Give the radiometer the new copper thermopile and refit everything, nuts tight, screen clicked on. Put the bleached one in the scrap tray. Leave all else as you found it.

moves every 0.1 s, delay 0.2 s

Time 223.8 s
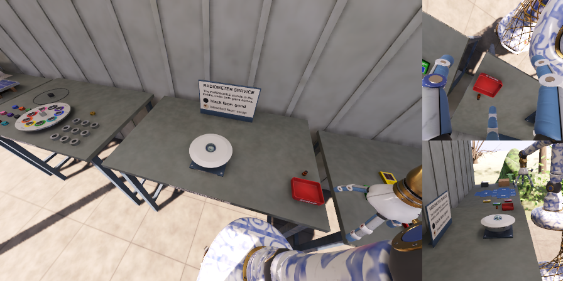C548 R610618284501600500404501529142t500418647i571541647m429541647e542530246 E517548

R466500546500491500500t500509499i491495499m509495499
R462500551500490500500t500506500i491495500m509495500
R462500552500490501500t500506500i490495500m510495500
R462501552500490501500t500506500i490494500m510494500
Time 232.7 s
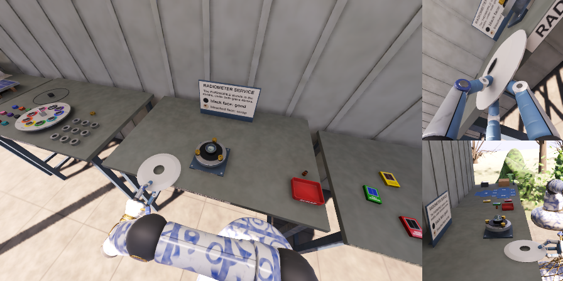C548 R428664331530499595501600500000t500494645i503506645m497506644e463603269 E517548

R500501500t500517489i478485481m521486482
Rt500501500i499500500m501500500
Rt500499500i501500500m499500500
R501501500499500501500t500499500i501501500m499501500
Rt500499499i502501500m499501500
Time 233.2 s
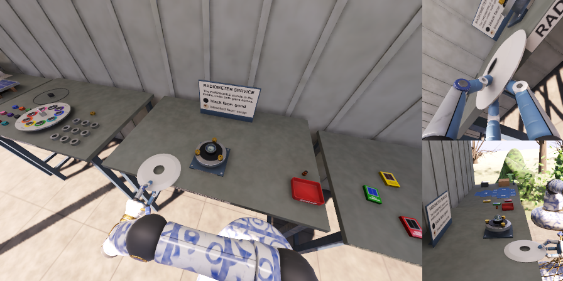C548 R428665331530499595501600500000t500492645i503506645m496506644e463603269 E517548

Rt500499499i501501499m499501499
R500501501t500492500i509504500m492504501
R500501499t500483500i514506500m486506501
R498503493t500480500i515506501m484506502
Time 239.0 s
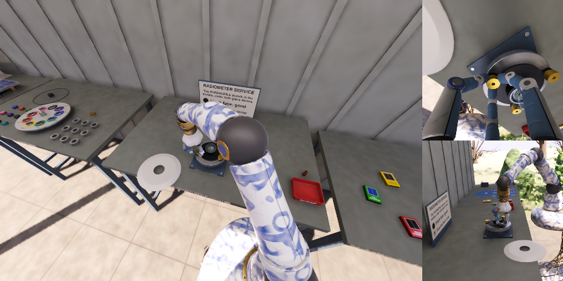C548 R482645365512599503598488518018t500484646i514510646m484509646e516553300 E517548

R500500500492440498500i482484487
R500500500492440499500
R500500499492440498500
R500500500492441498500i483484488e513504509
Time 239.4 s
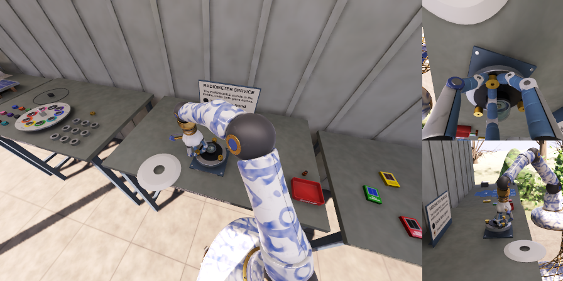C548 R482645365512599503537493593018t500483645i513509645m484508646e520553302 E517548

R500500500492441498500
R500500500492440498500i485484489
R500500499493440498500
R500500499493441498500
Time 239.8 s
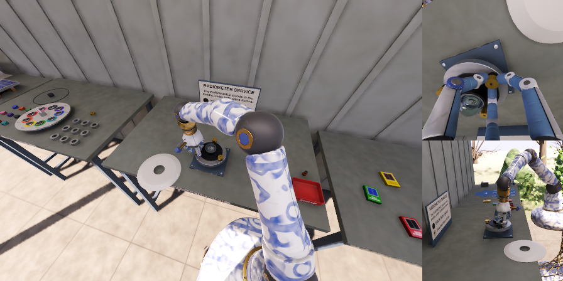C548 R482645365512599503461502592018t500483646i513509644m484508646e525555306 E517548

R500500500492441498500t500519490i484486490m522491487
R500499500492441498500
R501499500492440498500
R501500500493441498500m519490488e512508510
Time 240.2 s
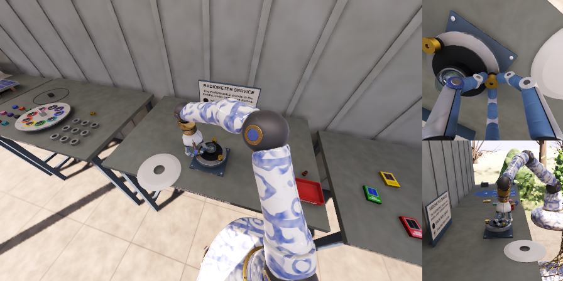C548 R482645365512599503402511516018t500482646i513507644m486508645e530557309 E517548

R500500500493440499500
R500500500493441499500
R500500500493441498500i481487488m517488489
R500500500493441498500
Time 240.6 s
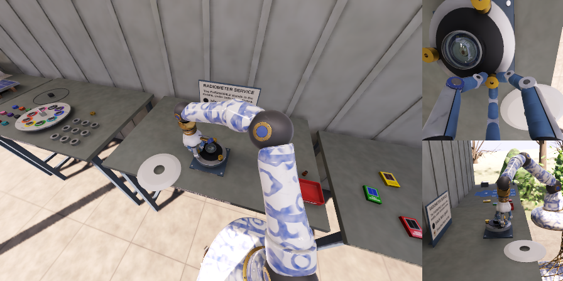C548 R482645365512599503420511441018t500482646i515507645m487509644e535560313 E517548

R500500500493444498500
R500500501496465499500
R500500501498487500500m516487490
hold
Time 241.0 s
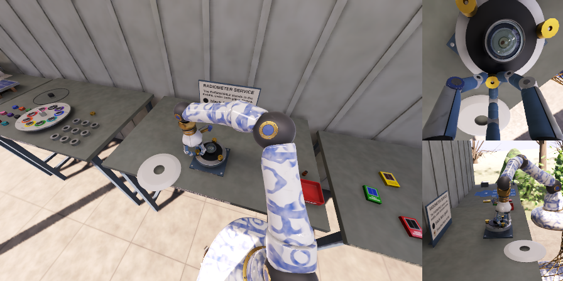C548 R482645365512599503504502400018t500482646i516507646m487509644e538563316 E517548

hold
R500499500501503500500t500514493i485489491m512489493
R500498500501507500500t500505498i495496498m505496498
R500497500502517500500t500499500i501500500m500501500
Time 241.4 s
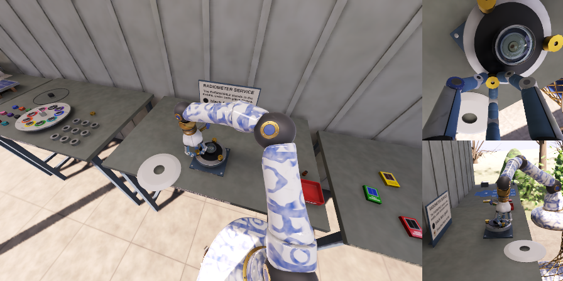C548 R482645365512599503516501401018t500483646i515508646m487509645e539564317 E517548

R501496500504529501500t500499500i501501500m499501500
R501496500506543501500t500499499i501501499m499501499e495494494
R500496500507553501500t500498499i501501499m498500499e493494494
R500497500507558501500e490492492
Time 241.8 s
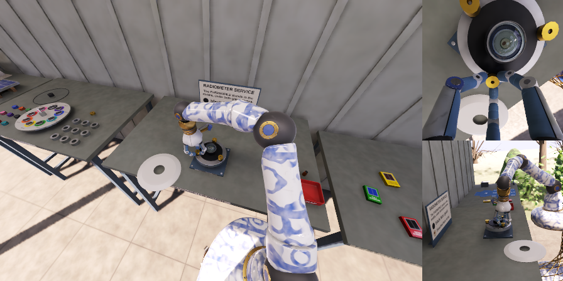C548 R483644365511599503491504400022t500480647i517508647m485511646e538562315 E517548

R500498500507560501500i501501500
R500499500507559502500
R500499500508560502500
R500500500508559501500t500499501i501502501m499500501
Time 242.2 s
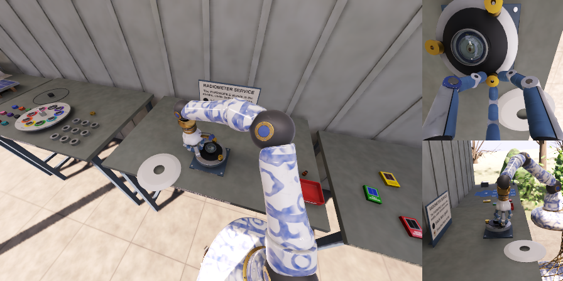C548 R482643365512599503421511440025t500479646i518509646m484511645e534559312 E517548

R500500500507559501500m497500502
R500500500507559502500t500499501
R500499500507559502500t500499500i501501500m498500501
R500499500508560501500
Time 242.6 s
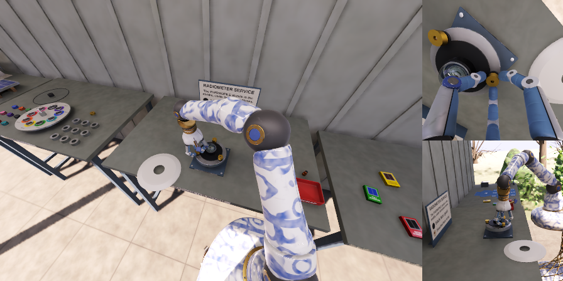C548 R482643365512599503404511526027t500478646i519510646m482511645e529556308 E517548

R500500500508559501500i501501500
R500500500507559501500m499500500e493498495
R500500500507559502500
R500500500508558502500
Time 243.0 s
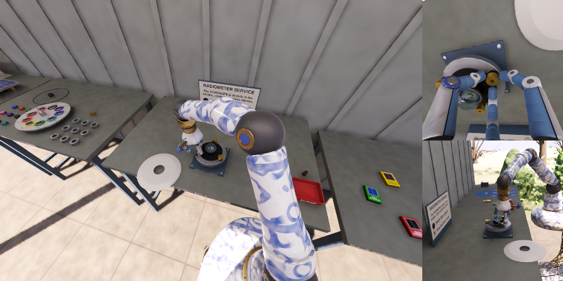C548 R482643365512599503450503586030t500477646i520511647m481511646e524554304 E517548

R500499499508560501500
R500500500507560501500
R500502500507560501500
R501503500508560501500
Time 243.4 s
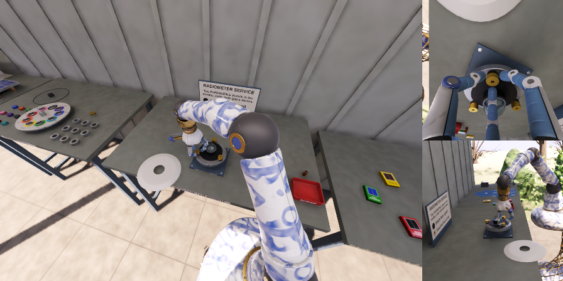C548 R482643365512599503545492589031t500477646i520512647m480511646e520553302 E517548

R501502500508559501500
R500502500508559502500
R499502500507554501500
R500501500504534500500
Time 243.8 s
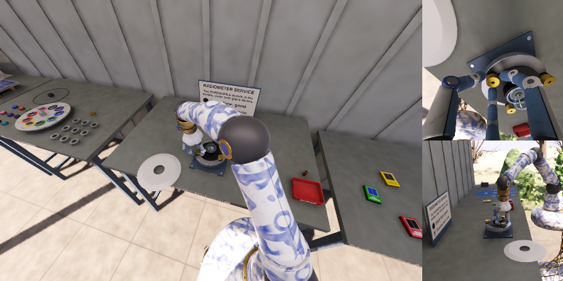C548 R482644365512599502595488530031t500477646i520512647m480511646e515553299 E517548

R500501500502513500500
hold
hold
R500500499500497500500t500502500i498499500m502499500
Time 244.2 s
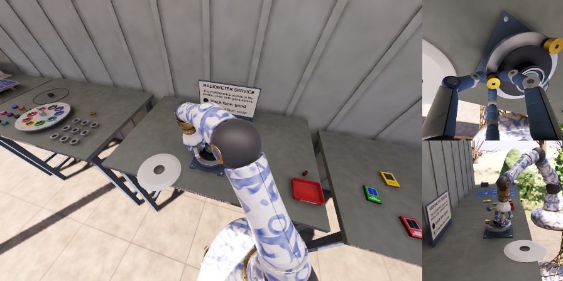C548 R482645365512599502594489467031t500477646i520512647m480511646e512553298 E517548

R501499499499494500500t500508500i493496500m507496500
R501499500498484500500t500501499i498499499m502499499
R500500500496471499500t500505498i492496497m508496497
R500500500494457499500t500509495i487493493m512493493
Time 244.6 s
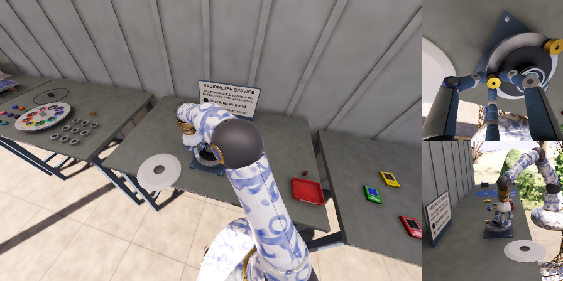C548 R482645365512599503595490471027t500479646i519511647m481510647e512553297 E517548

R500500500493447499500t500512495i484490492m516491492
R500499500493442499500m515493492
R500499500493441499500i487490492m516494492
R500499500493441499500m516495492e514502509
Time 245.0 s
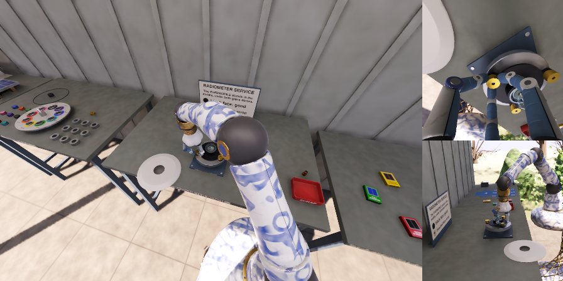C548 R482645365512599503595488530019t500483645i514510646m484507645e516553300 E517548

R500499500492441498500
R500499500492440498500i488490493
R500500500492441499500
R500500500492441499500m517496492
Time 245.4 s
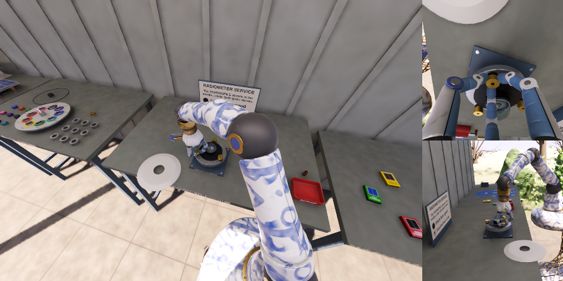C548 R482645365512599503536493593018t500483645i514510645m484506645e521553303 E517548

R500499500492441498500
R500499499492440498500
R500500499492440498500
R500500499492441498500
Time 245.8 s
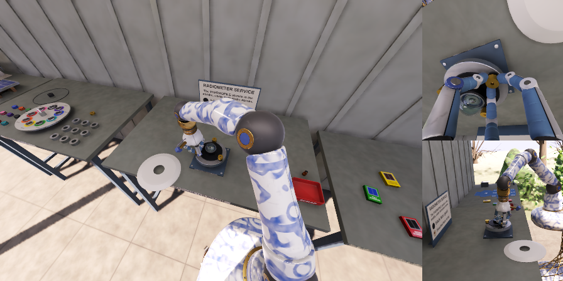C548 R482645365512599503451503587019t500482645i514509645m484506645e526554306 E517548

R500500499492440498500t500511495i489491494m517497492
R500500499493441499500e513506510
R500500499493441499500
R501500499492441498500
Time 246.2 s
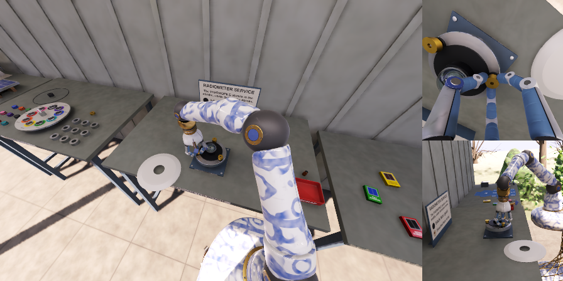C548 R482645365512599503402511515018t500482646i514509645m484506645e530556309 E517548

R500500499492441498500
R501500499492441498500m516498493
R501500499493441498500
R501500499493441498500
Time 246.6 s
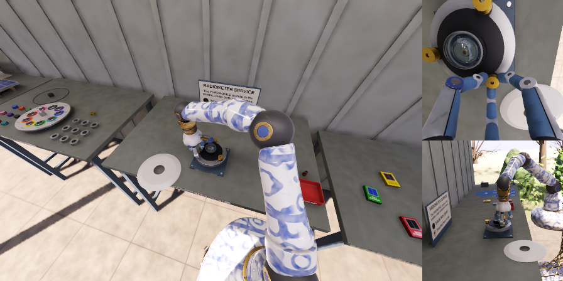C548 R482645365511599503427510432018t500482646i515509645m485506644e535560313 E517548

R501500499493445498500
R501500499496466499500
R501500500499488500500i486491492m514498494
hold
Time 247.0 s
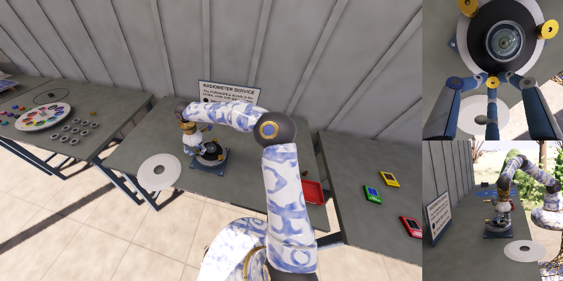C548 R482645365512599503505502400018t500482646i516508646m486507644e539563316 E517548

hold
R501499499500502499500t500508496i489493494m510497496
R501499499500506499500t500503499i496498498m504499499e500501501
R501498500502517500500t500499500i500501500m499500500
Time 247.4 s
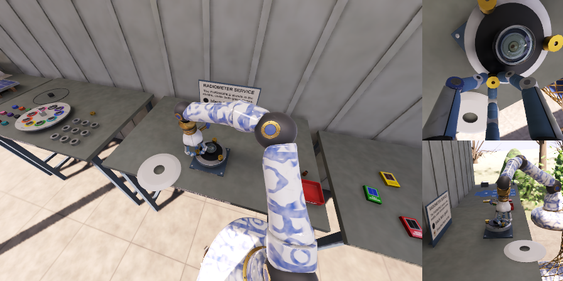C548 R482645365511599503516501401018t500483645i516509646m486508644e540563316 E517548

R501497500504529501500t500499500i501501500m499501500
R501497499506544501500t500498500i501501500m499501500
R501497500507555501500i502501500m499501500
R500497500507558501500t500499499m499500499
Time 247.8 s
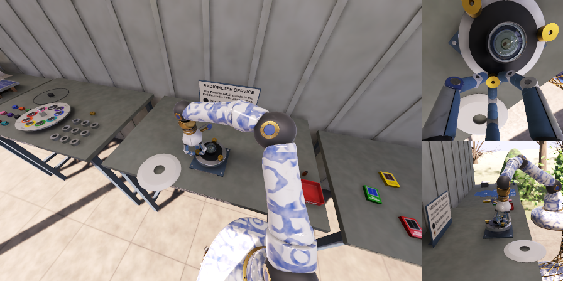C548 R482644365511599503492504400022t500480646i517509647m484509645e539563316 E517548

R500497500507559501500
R500499500507560501500
R500499500508560502500e492495493
R500500500508559502500
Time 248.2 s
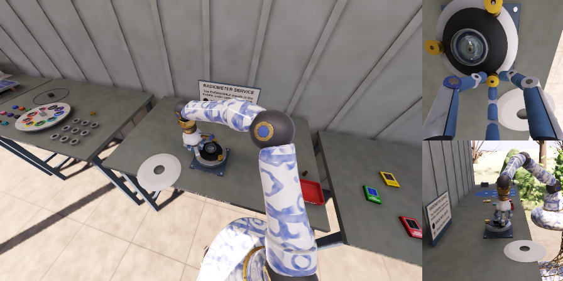C548 R483643365512599503421511440025t500479645i519510647m483510645e534559312 E517548

R501500500508560501500
R500499500507559501500
R500499500507559502500
R501500500508560502500
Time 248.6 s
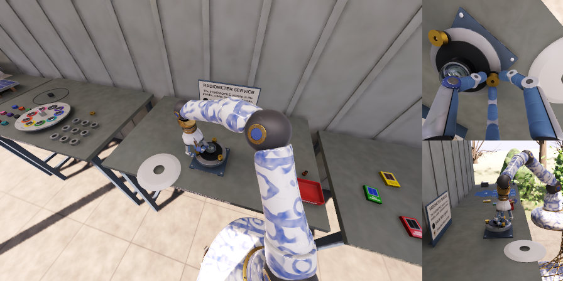C548 R482643365512599503404511526026t500479645i519510647m483510644e530556308 E517548

R500500500508560501500
R499499500507559501500t500499501i501501500m499501501
R500500500507558502500t500498501m498501502
R500501500508559502500m498502502
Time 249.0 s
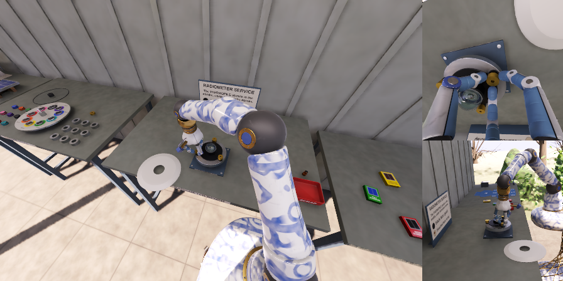C548 R483643365512599503460502592026t500479645i519510647m483510644e525554305 E517548

R500502500508559501500m498501501
R500502500507560501500t500499501i500501500
R500502499507559502500e492499496
R500502499508559501500
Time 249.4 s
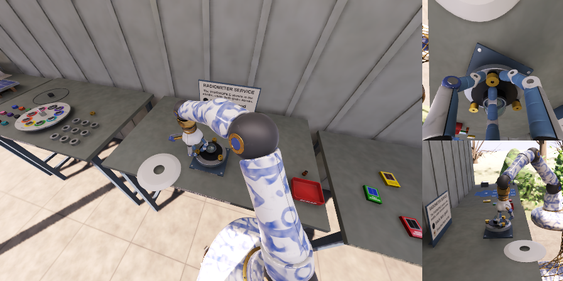C548 R482643365512599503546492588029t500478646i520511647m481511646e520553302 E517548

R500502500507555501500
R500502500505535501500
R501501500502513500500m499501500
hold
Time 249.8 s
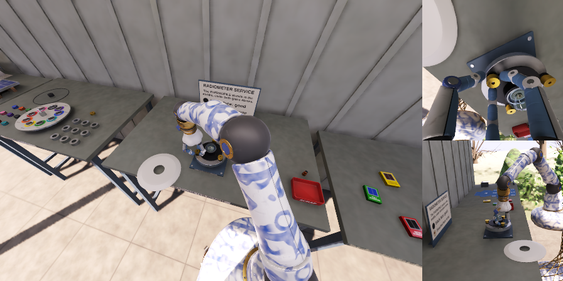C548 R482644365512599503594488531030t500477647i520512647m480511646e516553300 E517548

hold
R500499500500497500500t500504500i497498500m502499500
R500499500499494500500t500506500i496497500m507496500
R500500500498484500500i496497500m509495500
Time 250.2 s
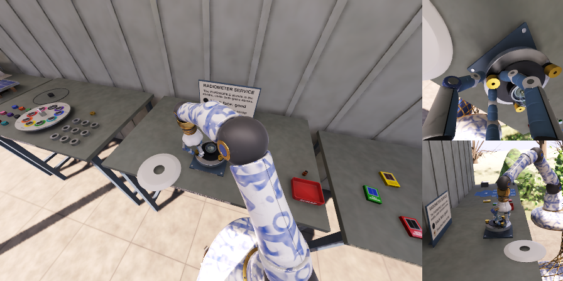C548 R482645365512599503599488510031t500477647i520512647m480512646e515553299 E517548

R500500500496471500500t500506500i495497500m504498500
R500499500495457499500t500501500i498499500m499500500
R500500501493446499500t500505497i493496496m507497496
R501500500493442498500t500510495i488492493m515493493
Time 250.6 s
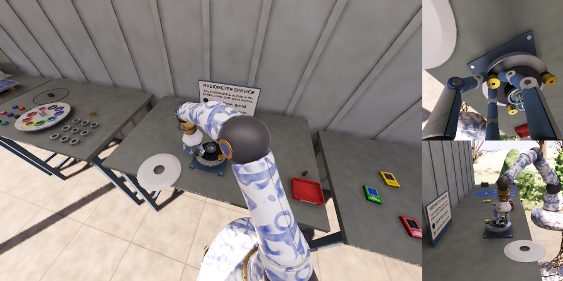C548 R482645365512599503593488534022t500482647i517510647m483509647e517553300 E517548

R501500500493441498500t500514493i484489490m520491489
R500499500492441499500i486489491m518491490
R500499500492441499500m517491491
R500499500492440499500i487490492
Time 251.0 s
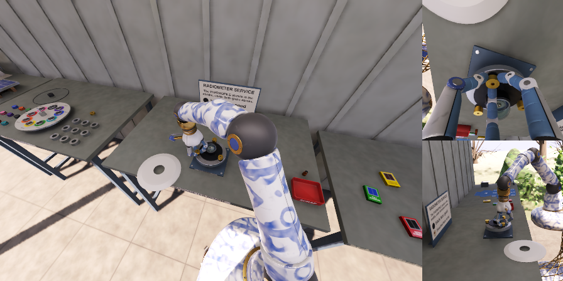C548 R483645365512599503536492593019t500483647i514510646m484509646e521553302 E517548

R500499500492440498500e513505510
R500499500493441498500
R500499499493441499500
R500499499492441498500
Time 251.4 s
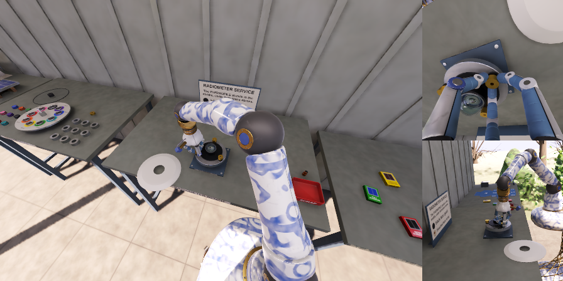C548 R482645365512599503450504587018t500483647i514509645m484508646e526555306 E517548

R500499500492441498500
R501499500492441498500t500514493i488490493
R501499499492441498500t500515492m515493492
R501499499492441498500
